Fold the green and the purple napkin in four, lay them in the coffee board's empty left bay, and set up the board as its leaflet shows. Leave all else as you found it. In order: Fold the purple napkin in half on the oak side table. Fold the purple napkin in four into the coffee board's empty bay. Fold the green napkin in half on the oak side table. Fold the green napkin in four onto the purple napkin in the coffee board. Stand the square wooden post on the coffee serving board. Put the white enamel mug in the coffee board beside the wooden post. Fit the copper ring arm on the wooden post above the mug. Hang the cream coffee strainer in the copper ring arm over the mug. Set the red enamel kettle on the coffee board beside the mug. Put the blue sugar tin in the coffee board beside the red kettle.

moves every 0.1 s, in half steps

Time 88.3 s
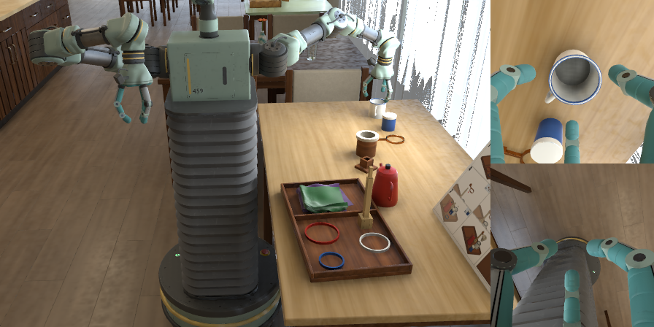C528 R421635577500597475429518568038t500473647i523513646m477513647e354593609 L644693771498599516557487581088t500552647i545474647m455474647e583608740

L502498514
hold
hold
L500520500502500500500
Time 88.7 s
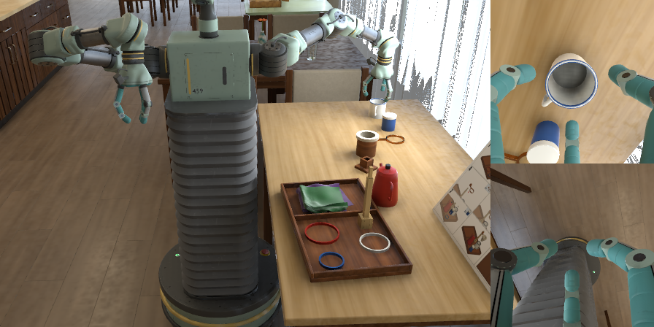C528 R421635577501597475429518568038t500473647i523513646m477513647e354593609 L644693771499599517556486582088t500552647i545474647m455474647e583609740

L502542498
L502558498
L502556502
L500546502
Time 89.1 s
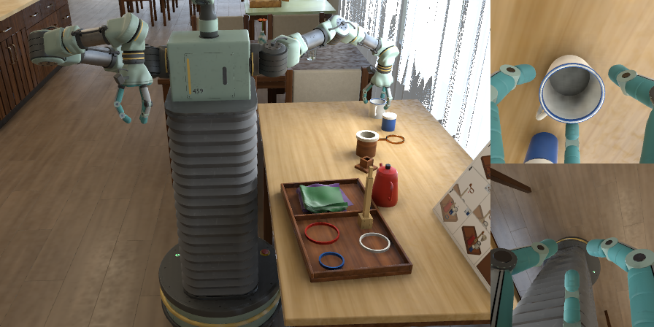C528 R421635577500597475429518568038t500473647i523513646m477513647e354593609 L644703771499598518556486582088t500552647i545474647m455474647e584615740

L498534502
hold
L498506502
hold
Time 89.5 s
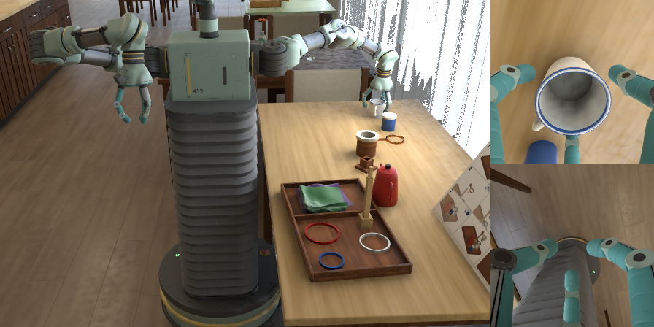C528 R421635577500597475429518568038t500473647i523513646m477513647e354593609 L644706771499598518556486581088t500552647i545474647m455474647e585619739

hold
L498498502
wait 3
L498498500
hold
hold
L498498502
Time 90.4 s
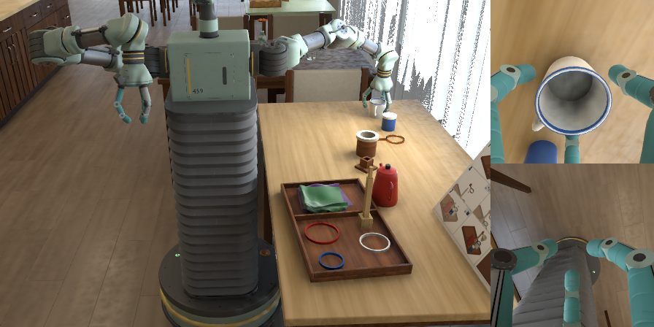C528 R421635577500597475429518568038t500473647i523513646m477513647e354593609 L644707771499598518556486581088t500552647i545474647m455474647e585619739

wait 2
Lt500495500i496502500m504502500
hold
Lt500495500i496502500m504503500
Lt500495500i496503500m504503500
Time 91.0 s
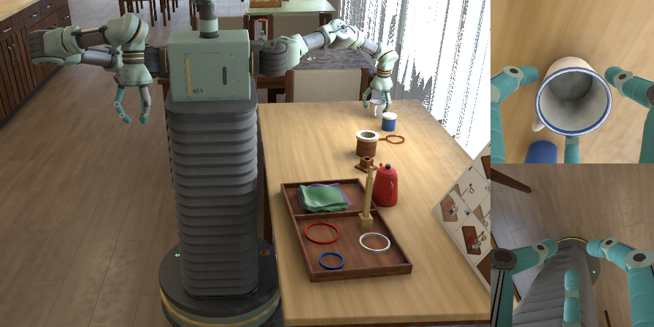C528 R421635577500597475429518568038t500473647i523513646m477513647e354593609 L644707771499598518556486581081t500547647i542476647m458476647e585619739

Lt500495500i496503500m504503500
Lt500495500i496503500m504502500
Lt500495500i495502500m505502500
Lt500495500i495502500m505502500
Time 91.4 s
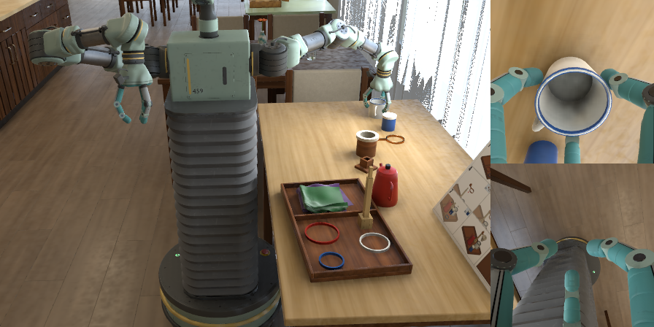C528 R421635577500597475429518568038t500473647i523513646m477513647e354593609 L644707771499598518556486581070t500542647i538478647m463478647e585619739

Lt500499500i495503500m505503500
Lt500497499i497502499m503502499
Lt500492498i490506498m510506498
Lt500486496i484509495m516509495
Lt500485496i482510495m518510495
hold
Li483511495
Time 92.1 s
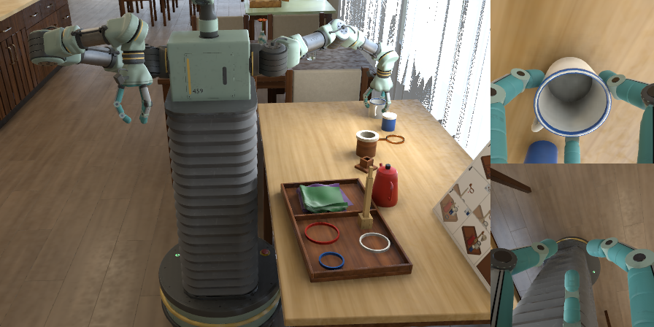C528 R421635577500597475429518568038t500473647i523513646m477513647e354593609 L644707771499598518556486581065t500540646i536479647m465480647e585619739

hold
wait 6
L498476502500498500500
L498436502500496500500
L493400491500494500500
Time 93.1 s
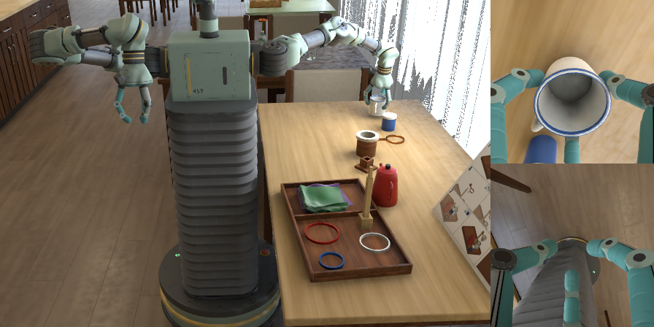C528 R421635577500597475429518568038t500473647i523513646m477513647e354593609 L644701771499598518555486582065t500540646i536479647m465480647e585616740

L486382472500492500500
L473394444500490500500
L459418416498490500500e464392495
L450444392498490500500e465400489
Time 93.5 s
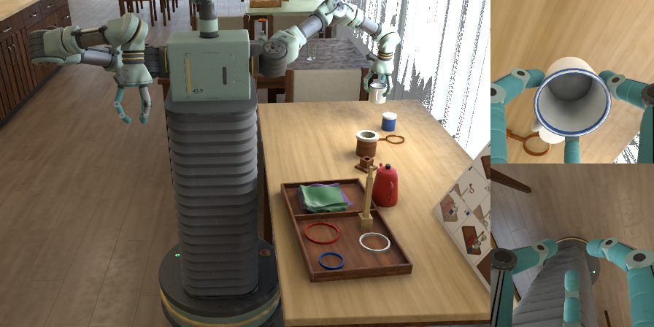C528 R421635577500597475429518568038t500473647i523513646m477513647e354593609 L640684760498598518550485585065t500540646i536479647m465480647e580597739

L445462382498490500500e471406478
L442472377500490500500
L440480375498490502500
L440484375498492502500
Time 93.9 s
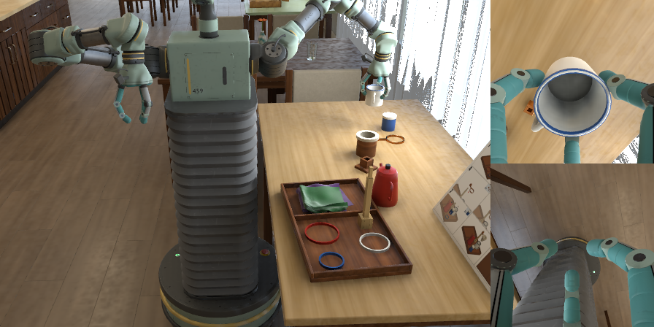C528 R421635577500597475429518568038t500473647i523513646m477513647e354592609 L630680738497598518545485588065t500540646i536479647m465480647e576581734

L440486375498492502500
L440488377498492500500
L440488377498490500500
L440490377498490500500
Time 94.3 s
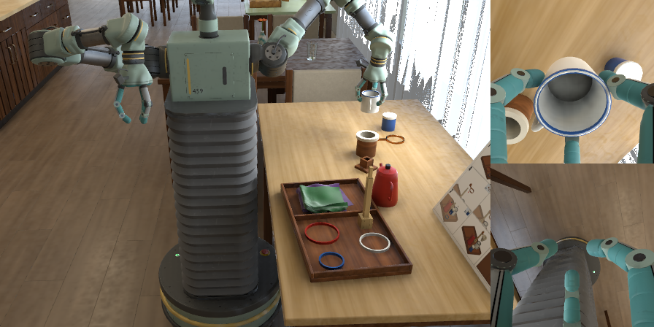C528 R421635577500597475429518568038t500473647i523513646m477513647e354592609 L621678716496598518541485590065t500540646i536479647m465480647e576571725

L442490375500490502500e513466445
L442490375500492502500
L442488375498492500500
L440488377498492500500
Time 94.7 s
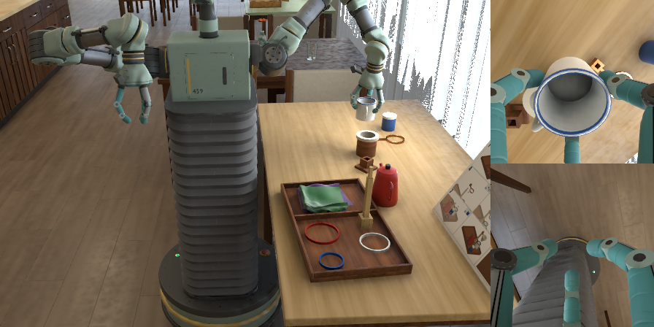C528 R421635577500597475429518568038t500473647i523513646m477513647e354592609 L611676694495598518536485592065t500540646i536479647m465480647e579565715

L440488377498490500500
L440490377498490502500e527492435
L442490377498490502500e529498435
L442488377498492500500e529502431
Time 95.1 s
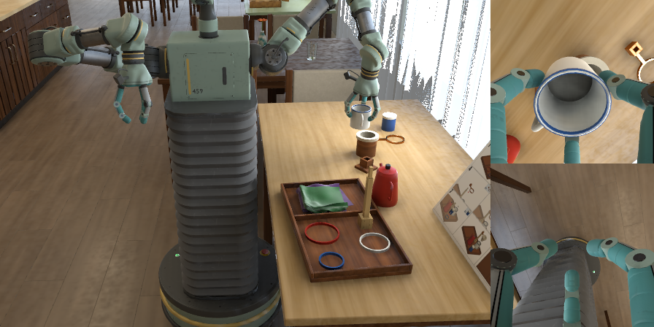C528 R421635577500597475429518568038t500473647i523513646m477513647e354592609 L601675671494598517531486594065t500540646i536479647m465480647e583563703

L442488377500492500500e532506426
L440488377500492500500
L440488377498490502500
L440488377498490502500
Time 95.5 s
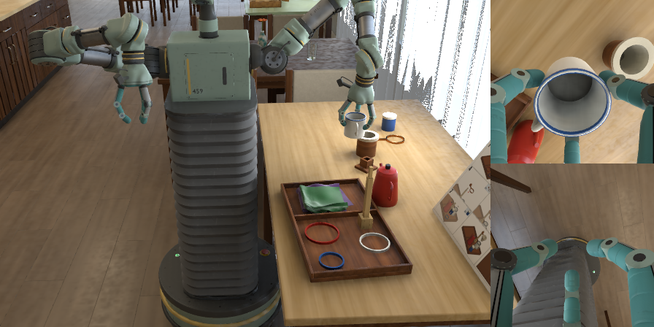C528 R421635577500597475429518568038t500473647i523513646m477513647e354592609 L591673649493598517526485595065t500540646i536479647m465480647e589564689

L442488375498490500500
L442490375498492500500
L442490375498492500500
L440488375498492502500
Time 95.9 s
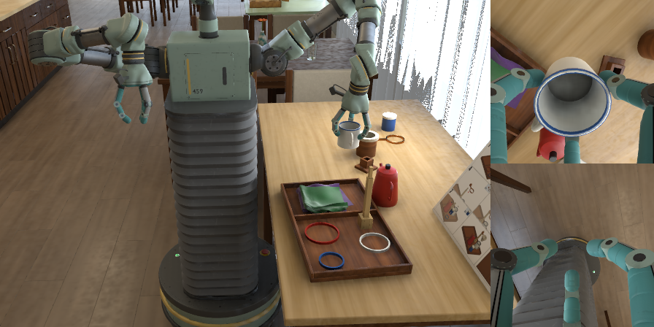C528 R421635577500597475429518568038t500473647i523513646m477513647e354592609 L582672627493598517521485597065t500540646i536479647m465480647e593567672

L442486375498490502500
L442486375498490502500
L442488375498492500500
L442488375498492500500
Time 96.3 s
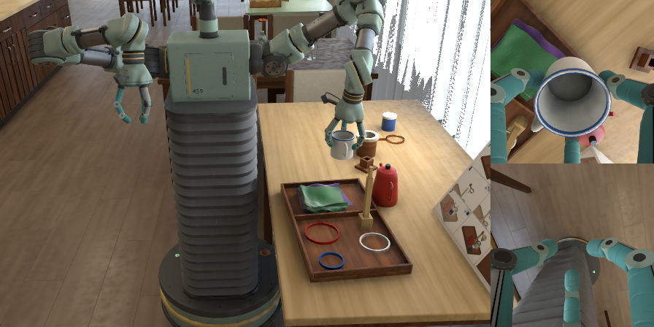C528 R421635577500597475429518568038t500473647i523513646m477513647e354592609 L572671605492598517516485598065t500540646i536479647m465480647e592570653

L440488375498492500500
L440486375498492502500
L440486375498492502500
L451490397496494501500
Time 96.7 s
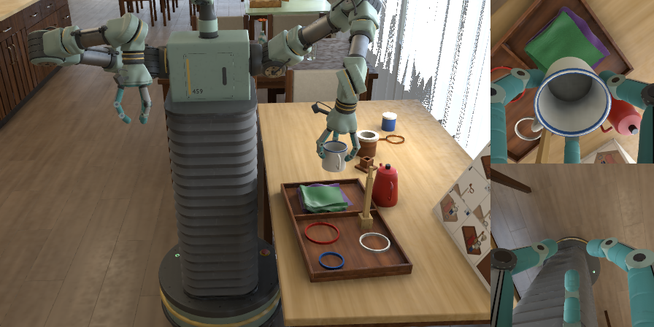C528 R421635577500597475429518568038t500473647i523513646m477513647e354592609 L562669583491598516511485598065t500540646i536479647m465480647e584571633

L470492437496496499500
hold
hold
L501496504
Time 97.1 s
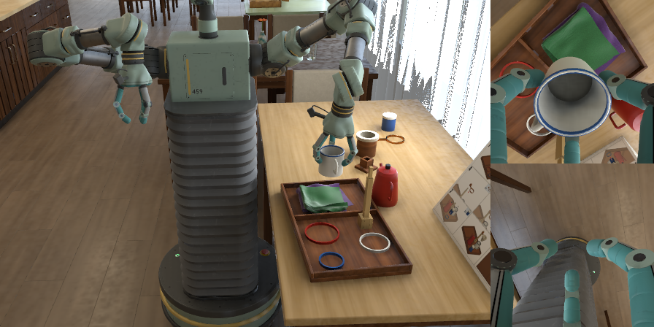C528 R421635577501597475429518568038t500473647i523513646m477513647e354592609 L560669577491598515509486599065t500540646i536479647m465480647e579572626

hold
hold
hold
L502496500
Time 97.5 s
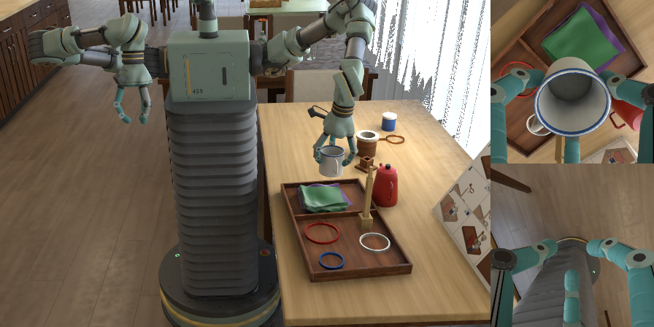C528 R421635577501597475429518568038t500473647i523513646m477513647e354592609 L560669577491598515509486599065t500540646i536479647m465480647e579572626

hold
hold
hold
hold
hold
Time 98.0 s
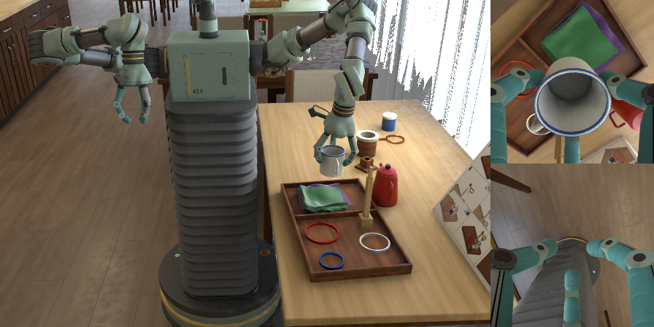C528 R421635577500597475429518568038t500473647i523513646m477513647e354592609 L560669577491598515509486599065t500540646i536479647m465480647e580572626

B505500500
B515500500
B526500500
L499502492502500500500 B535500500
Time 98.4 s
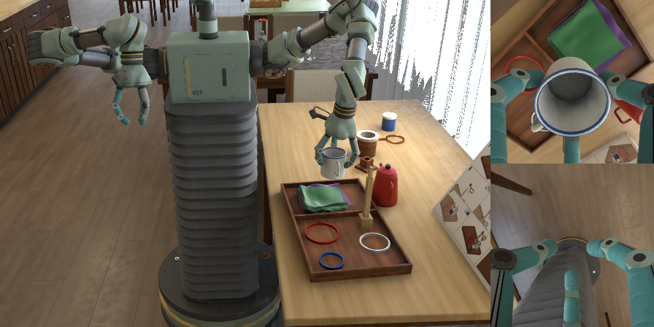C528 R421634570501597474429518568038t500473647i523513646m477513647e354592603 L560668571491599514509486599065t500540646i536479647m465480647e579572620

B542500500
B547500500
B549500500
B548500500
